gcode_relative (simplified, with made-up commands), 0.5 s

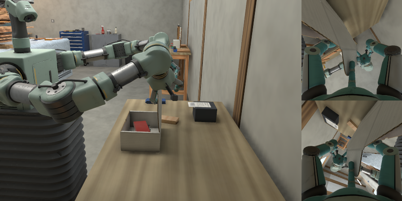R 617 -101 254, 7 79 -61, -100 3 -8, 81, tips 0 -48 147, 41 27 147, -42 23 147. L 615 84 254, 9 -78 -61, 100 5 8, 81, tips 0 48 146, 42 -27 146, -42 -23 147. Base. Camera 637 -989 503, -7 95 -31, 100 8 1

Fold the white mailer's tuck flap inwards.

T1 G91 G1 X-12.1 Y15.1 Z-15.0 A-23.5 B-9.5 C10.2 S79.9
T1 M100 (index) 0.6 -3.2 -0.5
T1 M100 (middle) 0.2 1.1 -0.5
T2 G91 G1 X-12.0 Y-15.6 Z-14.6 A23.4 B-9.3 C-10.0 S79.7
T2 M100 (index) 0.1 2.1 -0.3
